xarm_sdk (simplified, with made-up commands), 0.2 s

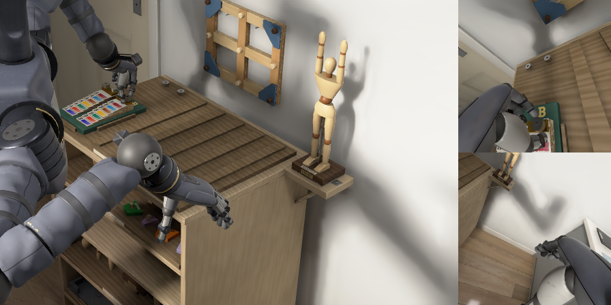R 341 -360 257, 0 0 -100, 94 34 0, 96, tips 15 -12 123, 21 106 124, 4 106 125, -13 107 122, -28 104 102. L 323 516 75, 0 0 -100, -60 -80 0, 15, tips 15 -26 125, 15 -67 126, 7 -44 74, -10 -40 66, -22 -39 59. Base. Camera 126 -1453 1109, 21 82 -53, 97 -23 4
right.set_servo_cartesian([340.6, -359.7, 256.9, 179.9, 0.1, 110.0])
right.set_gripper_position(850)
right.move_thumb(15.0, -12.0, 123.1)
right.move_index(21.1, 105.6, 124.2)
right.move_middle(4.0, 106.3, 125.3)
right.move_ring(-12.5, 106.7, 121.6)
right.move_little(-28.2, 104.4, 102.2)
left.set_servo_cartesian([322.9, 515.8, 75.3, 179.9, 0.1, -36.8])
left.set_gripper_position(131)
left.move_thumb(14.8, -25.7, 124.7)
left.move_index(15.3, -67.3, 125.6)
left.move_middle(6.5, -43.8, 74.2)
left.move_ring(-9.8, -40.4, 65.6)
left.move_little(-21.6, -39.5, 58.6)
base.move(0.0, 0.0, 0.0)

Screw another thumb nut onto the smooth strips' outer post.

right.set_servo_cartesian([341.0, -359.7, 256.7, 179.9, 0.1, 110.0])
left.set_servo_cartesian([323.2, 516.6, 75.1, 179.9, 0.1, -36.7])
left.set_gripper_position(51)
left.move_thumb(14.8, -31.6, 124.7)
left.move_index(15.3, -61.0, 125.7)
left.move_middle(6.4, -43.4, 74.0)
left.move_ring(-9.8, -40.4, 65.4)
left.move_little(-20.7, -38.6, 59.4)
